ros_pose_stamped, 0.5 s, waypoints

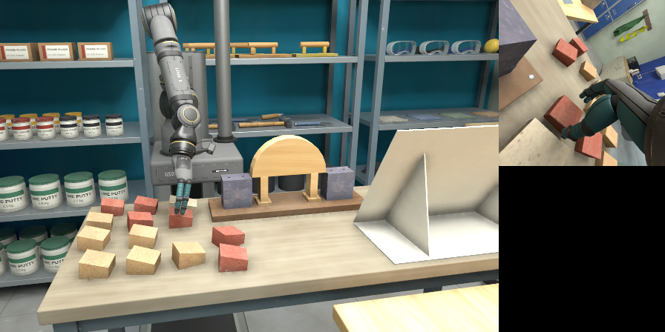R 437 -13 54, 0 -21 -98, 100 0 0, 64, tips 13 1 105, 18 78 106, 4 77 105. Base. Camera 1329 -2 423, -94 17 -30, 18 98 -1
pose: {position: {x: 0.4367, y: -0.0127, z: 0.0543}, orientation: {x: 0.705, y: 0.702, z: -0.075, w: 0.074}}
gripper: {position: 0.0639}
thumb: {thumb_x: 0.0132, thumb_y: 0.0011, thumb_z: 0.1047}
index: {index_x: 0.0180, index_y: 0.0780, index_z: 0.1058}
middle: {middle_x: 0.0038, middle_y: 0.0772, middle_z: 0.1054}
base: {forward: 0.0000, left: 0.0000, turn_left: 0.000}

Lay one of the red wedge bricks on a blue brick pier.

pose: {position: {x: 0.4385, y: -0.0159, z: 0.0247}, orientation: {x: 0.703, y: 0.704, z: -0.074, w: 0.077}}
gripper: {position: 0.0500}
thumb: {thumb_x: 0.0126, thumb_y: 0.0084, thumb_z: 0.1046}
index: {index_x: 0.0180, index_y: 0.0725, index_z: 0.1058}
middle: {middle_x: 0.0038, middle_y: 0.0678, middle_z: 0.1054}
base: {forward: 0.0000, left: -0.0002, turn_left: 0.000}
